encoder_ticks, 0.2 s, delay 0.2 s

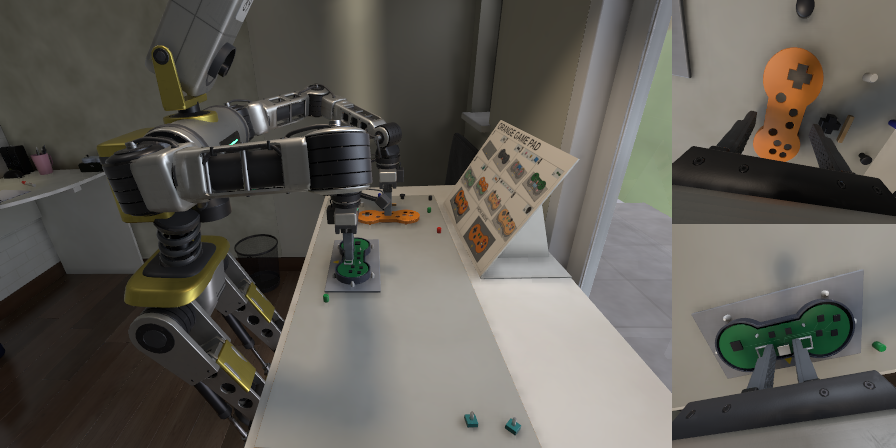R joints 96 12 -108 107 -89 72 -82, 342 12 46, 0 0 -100, -5 -100 0, 25. L joints 99 52 -113 99 -87 74 42, 454 260 53, 0 0 -100, 8 100 0, 74. Torso joints 384. Base. Camera 370 -725 470, -7 90 -43, 100 4 -7
3140,2181,821,3270,1031,2871,1113,25,3175,2638,766,3179,1058,2888,2523,74,384,0,0,2048

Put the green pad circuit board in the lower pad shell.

3149,2186,830,3276,1043,2880,1111,30,3175,2638,766,3180,1058,2889,2523,74,383,0,0,2048
